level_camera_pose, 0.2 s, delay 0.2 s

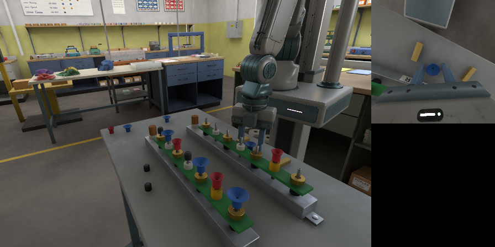R 181 308 534, 0 100 0, 86 0 -51, 43. Base. Camera 326, -1 40 92, 100 4 0
R545577383500600500586500449043 B500500500

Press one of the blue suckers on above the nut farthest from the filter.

R545576383500600500586500449029
